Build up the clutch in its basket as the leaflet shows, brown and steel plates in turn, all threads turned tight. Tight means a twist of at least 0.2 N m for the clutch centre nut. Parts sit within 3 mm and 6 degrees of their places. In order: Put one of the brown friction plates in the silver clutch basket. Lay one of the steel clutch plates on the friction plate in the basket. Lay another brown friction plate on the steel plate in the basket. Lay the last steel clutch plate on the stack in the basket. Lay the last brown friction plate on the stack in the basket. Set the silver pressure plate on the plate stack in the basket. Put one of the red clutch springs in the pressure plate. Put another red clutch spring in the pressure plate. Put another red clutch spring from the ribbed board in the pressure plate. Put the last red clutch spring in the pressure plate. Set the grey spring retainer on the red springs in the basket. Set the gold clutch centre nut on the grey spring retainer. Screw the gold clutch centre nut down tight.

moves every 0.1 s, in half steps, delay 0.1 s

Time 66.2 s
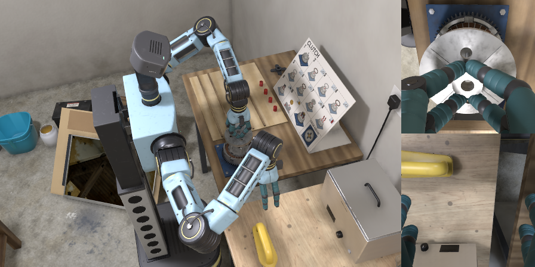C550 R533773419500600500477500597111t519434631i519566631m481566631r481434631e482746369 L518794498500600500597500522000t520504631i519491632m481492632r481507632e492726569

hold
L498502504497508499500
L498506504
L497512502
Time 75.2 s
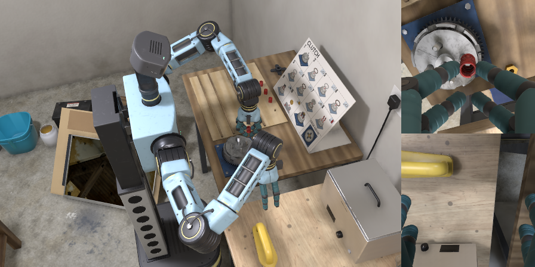C550 R533773419500600500477500597111t519434631i519566631m481566631r481434631e482746369 L524795494500600501599500488013t518514631i519485631m481490629r481511629e496730564

L456542438
L473548465
L487536487
hold
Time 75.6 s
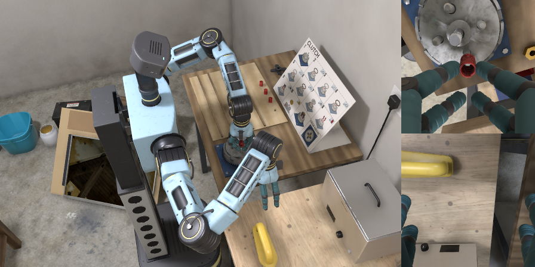C550 R533773419500600500477500597111t519434631i519566631m481566631r481434631e482746369 L519802486500600500599500488013t518514631i519485631m481490629r481511629e498732558

hold
hold
hold
L497502502
L497506502
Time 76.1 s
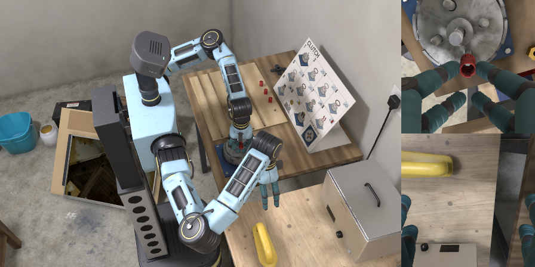C550 R533773419500600500477500597111t519434631i519566631m481566631r481434631e482746369 L519803485500600500599500488013t518514631i519485631m481490629r481511629e498733558

L497510502
L498514501
L498516501
L498520501
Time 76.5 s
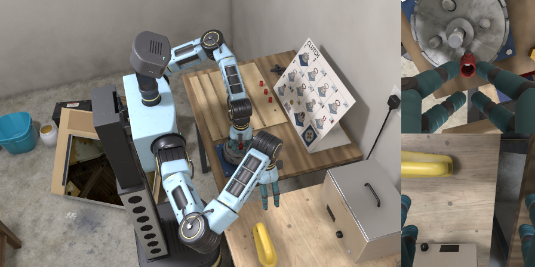C550 R533773419500600500477500597111t519434631i519566631m481566631r481434631e482746369 L519805486499600500599501488013t518514631i519485631m481490629r481511629e498733558

L497520502
L497520502
L497514502
L498510501t500498499i500505498
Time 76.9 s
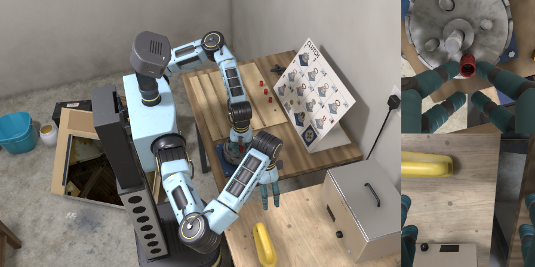C550 R533773419500600500477500597111t519434631i519566631m481566631r481434631e482746369 L519809486499600500599501488013t518514631i519485631m481490629r481511629e499735557

Lt500499500i500502500e500496496
Lt500501500i500499500m500499500r500501500
Lt500503500i500497500m500496500r500504500
L497500502t500505500i500495500m500494500r500506500
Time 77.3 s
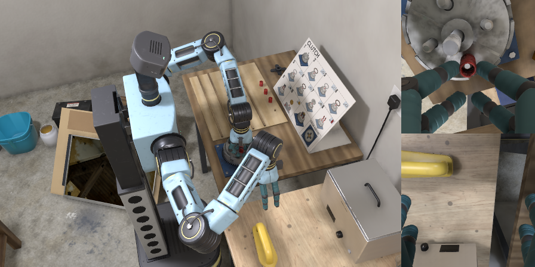C550 R533773419500600500477500597111t519434631i519566631m481566631r481434631e482746369 L519809485500600500599500488017t518516631i519483631m481489629r481512629e499735557

Lt500506500i500494500m500491501r500507501
Li500496500m500492502r500506502
Lr500505502
Lm500496501
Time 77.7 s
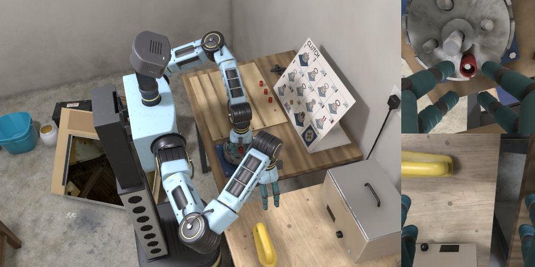C550 R533773419500600500477500597111t519434631i519566631m481566631r481434631e482746369 L519809485500600500599500488027t518522631i519478631m481481631r481519630e499735557

hold
hold
L499470506t500501500i500499500m500498500r500502500
L500442514
L508422542
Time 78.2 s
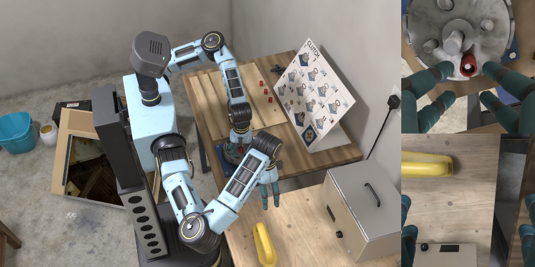C550 R533773419500600500477500597111t519434631i519566631m481566631r481434631e482746369 L519807486500600500599500488029t518522631i519478631m481478631r481522631e498733558

L515420573
L527440611
L533464637500498500500
L539486653
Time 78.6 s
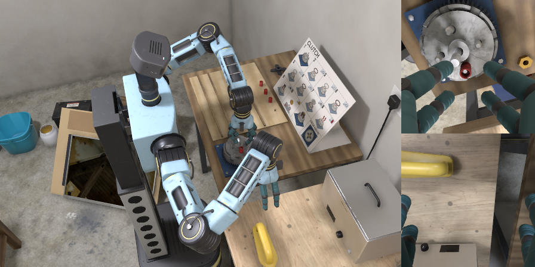C550 R533773419500600500477500597111t519434631i519566631m481566631r481434631e482746369 L522795498500600499599500488030t518523631i519477631m481477631r481523631e493729572

L540496659
L539502662
L539504662
L539508662
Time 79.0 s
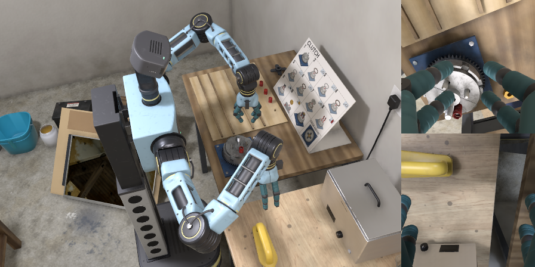C550 R533773419500600500477500597111t519434631i519566631m481566631r481434631e482746369 L529794524500600499599500489030t518523631i519477631m481477631r481523631e484732589

L539510662e445518567
L540512663
L539514662
L539518662503498498500
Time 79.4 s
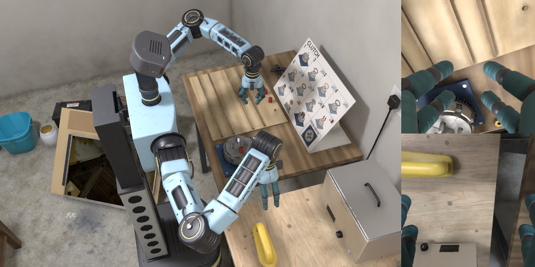C550 R533773419500600500477500597111t519434631i519566631m481566631r481434631e482747369 L536796551500600499599500489030t518523631i519477631m481477631r481523631e475736600

L539520662
L539526662
L538532660
L539542657
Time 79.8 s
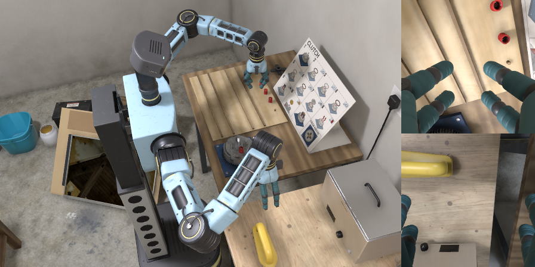C550 R533773419500600500477500597111t519434631i519566631m481566631r481434631e482746369 L543799577500600499599500490030t518523631i519477631m481477631r481523631e471740604

L537550651e512528497
L531562634e518528491
L525568609
L517570577
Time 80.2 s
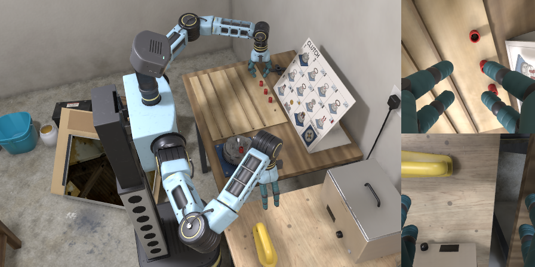C550 R533773419500600500477500597111t519434631i519566631m481566631r481434631e482746369 L549808600500600499599500490030t518523631i519477631m481477631r481523631e474745604

L510562546
L503544524
hold
hold
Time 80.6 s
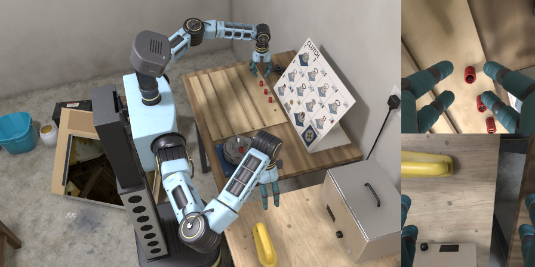C550 R533773419500600500477500597111t519434631i519566631m481566631r481434631e482747369 L551817608500600500600500490030t518523631i519477631m481477631r481523631e476749602

hold
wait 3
L499498498
hold
L498498497
